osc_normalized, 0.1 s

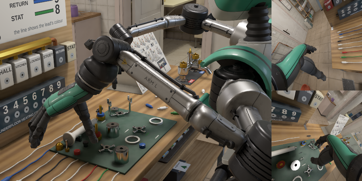R 531 -28 193, 0 -1 -100, 69 -73 1, 46, tips 15 16 125, 23 78 125, 6 77 126, -10 40 66, -22 39 60. L 312 494 273, 1 0 -100, -88 -47 -1, 96, tips 15 12 123, 21 -106 124, 4 -106 125, -13 -107 122, -28 -104 102. Base. Camera -155 1018 648, 46 -81 -36, -87 -49 0

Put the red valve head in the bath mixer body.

[0.004, 0.139, -0.029, 0.007, -0.002, -0.024, 0.04, 0.000, 0.000, 0.000, 0.000, 0.000, 0.000, 0.000, 0.000, 0.000, 0.000, 0.000, 0.000, 0.000, 0.000, 0.000, 0.000, 0.000, 0.000, 0.000, 0.000, 0.000, -1.00, 0.000, 0.000, 0.000, 0.000, 0.000, 0.000, 0.000, 0.000, 0.000, 0.000, 0.000, 0.000, 0.000, 0.000, 0.000, 0.000, 0.000, 0.000]
